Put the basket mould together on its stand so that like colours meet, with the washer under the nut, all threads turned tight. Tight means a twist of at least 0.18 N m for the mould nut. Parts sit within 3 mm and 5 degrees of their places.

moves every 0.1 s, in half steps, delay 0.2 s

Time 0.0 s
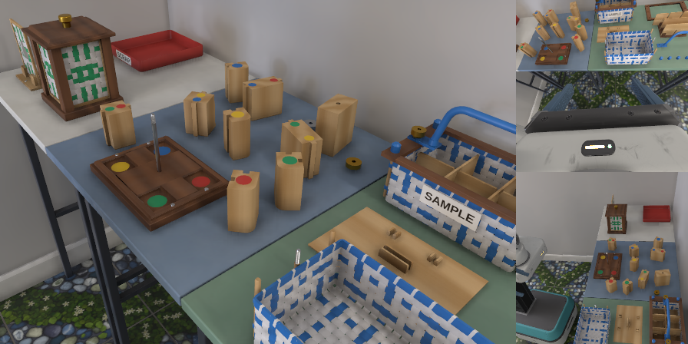C534 R456553297548565559574506433110e374452305

hold
B503500501
B510500503
B521500507
B531500511
B539501516
B545501520
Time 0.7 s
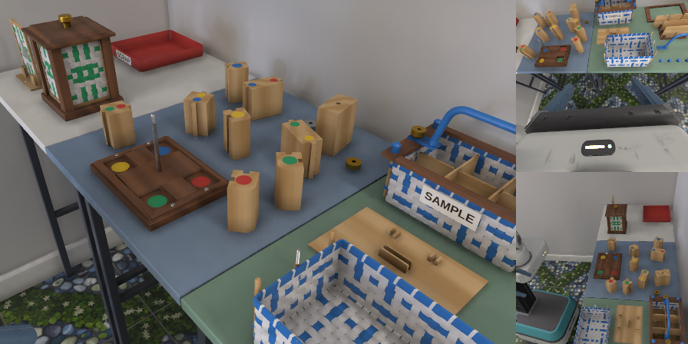C534 R462553301548565559574506433110e380452310

B550501522
B551501522
B550501523
B546502523
B540502521
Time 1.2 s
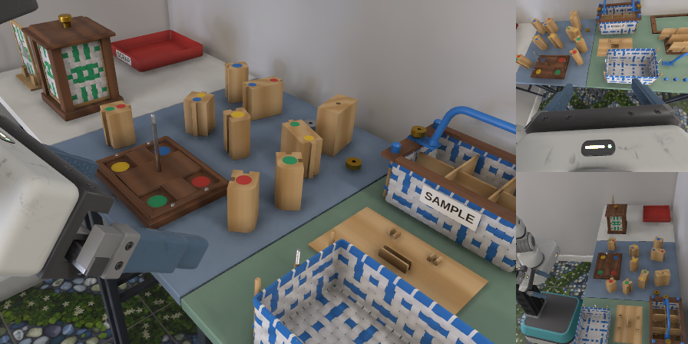C534 R484553320545565561577506437110e401452324

B531502517
B521502511
B511503505
hold
hold
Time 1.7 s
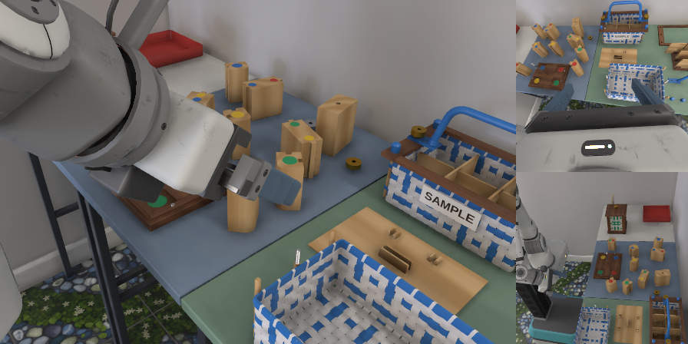C534 R496553333542565563580506440110e413452333

hold
hold
B500500500
R498498499
R500498500e493510505
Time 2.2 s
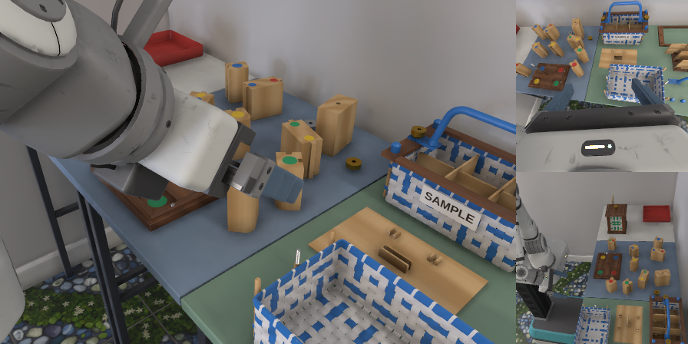C534 R496553333542565563580506440110e413452333

Re486518508
Re482524511
Re482526513
Re479532513
R500498500e478536515
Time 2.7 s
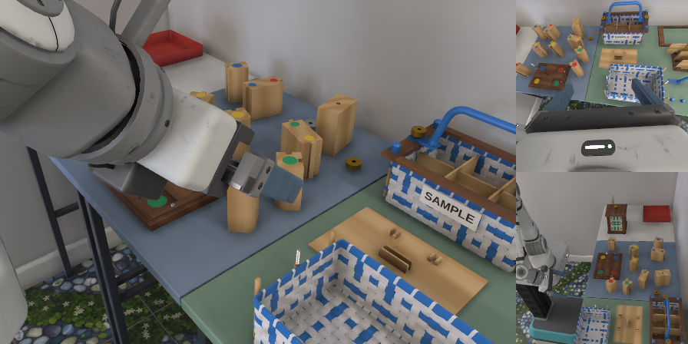C534 R496553333542565563580506440110e410457335

Re475538516
Re478540515
Re479542513
Re479542513
Re482542513
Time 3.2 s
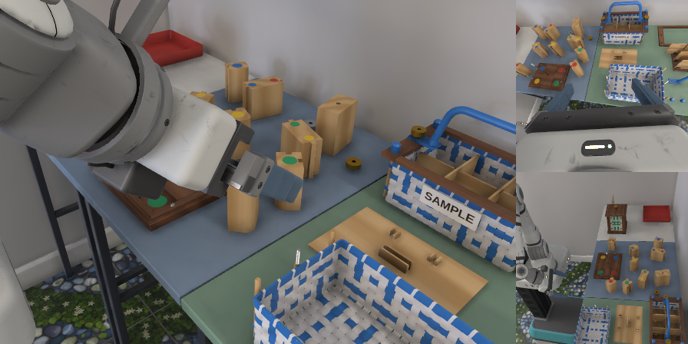C534 R496552333542565563580506440110e404467339

Re482542513
Re484542512
R500500500e486536508
Re489530508
R500502500e493522505
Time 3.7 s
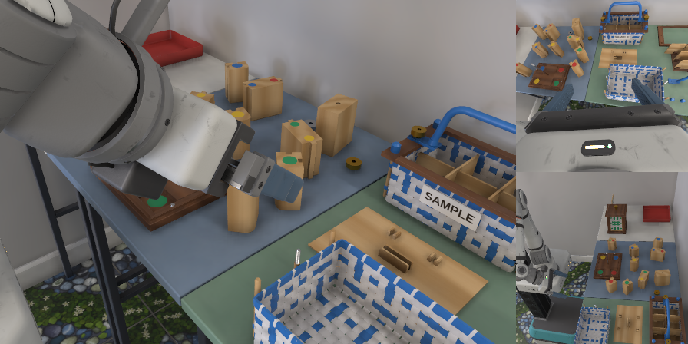C534 R496552333542565563580506440110e399477342

Re496518503
hold
hold
hold
hold
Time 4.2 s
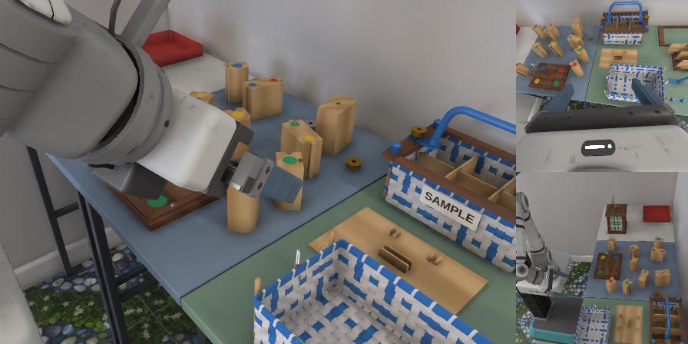C534 R496553333542565563580506440110e398481343

R505500537496486500461
R507502573488470498500
R510516597475454495500
R510532597463444493500
R510542593457438487500
R512542589454436484500
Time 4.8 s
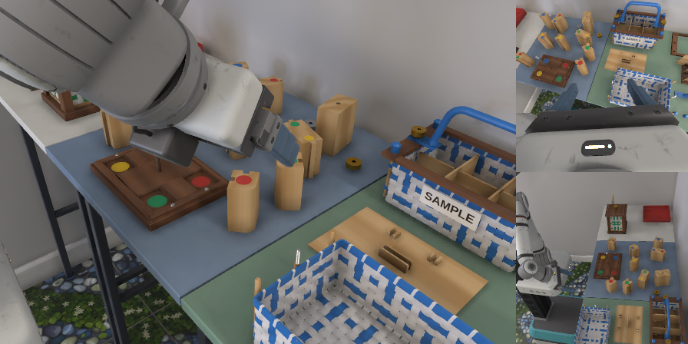C534 R497555347529572563592498460084e399481343

R511542586456436480500
R512542585457434478500
R512546585459434479500
R515546584460434478500
R518546583463432477500
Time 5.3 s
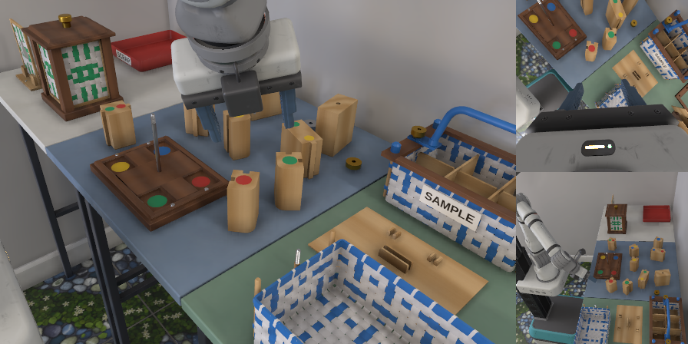C534 R500566370511591541595478522071e407481344

R518548583464432475500
R519550584466432474500
R520550587468430475500
R521554585468430475500
R523558586470430476500
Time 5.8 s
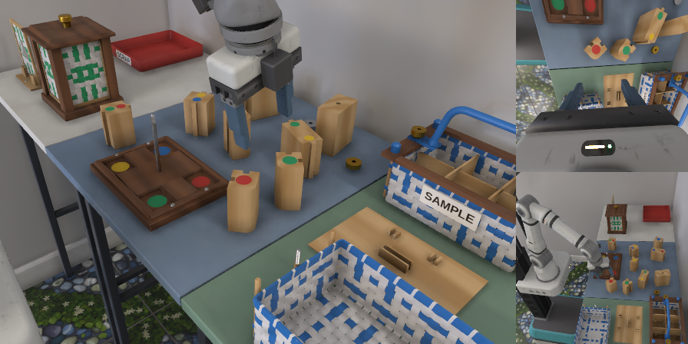C534 R504578392515598516559478578071e418483352

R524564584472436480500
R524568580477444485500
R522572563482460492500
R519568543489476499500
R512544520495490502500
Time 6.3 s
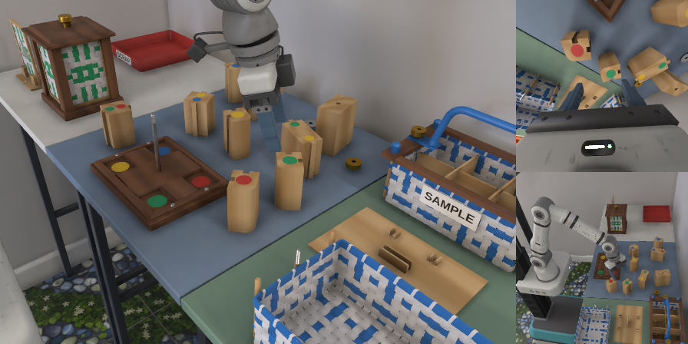C534 R510594413526596503504495600071e431489367

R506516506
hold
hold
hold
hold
